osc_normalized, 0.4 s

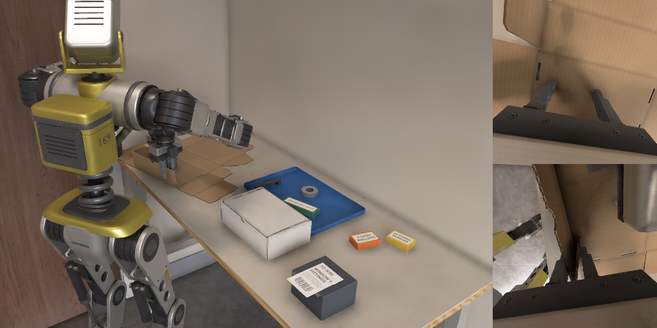R 343 1 44, 0 0 -100, 95 -31 0, 22. L 468 76 17, 23 -8 -97, -32 -95 0, 70. Base. Camera -962 -825 865, 82 33 -46, 38 -93 1

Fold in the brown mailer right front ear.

[0.004, -0.153, 0.016, 0.001, -0.006, 0.000, 0.12, 0.000, 0.000, 0.000, 0.000, 0.000, 0.000, -0.27, 0.000, 0.000, 0.000]
